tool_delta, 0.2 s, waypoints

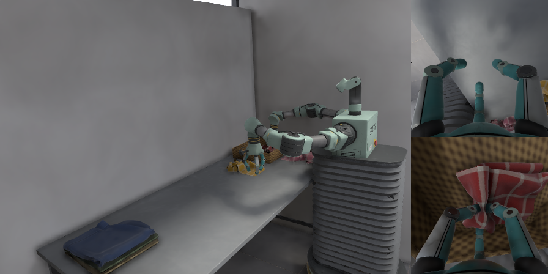R 470 668 2259, -10 99 9, -36 -12 93, 33, tips 0 -4 144, 9 11 146, -47 27 147. L 219 562 1498, 0 100 0, -89 0 46, 55, tips 0 35 147, 31 -18 146, -31 -18 146. Base. Camera 1492, -2 24 97, 100 8 0

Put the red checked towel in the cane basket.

R501495507503491500486t500507496i490488493m500500500 L500500500500500500499t500500500i500500500m500500500 B500500500
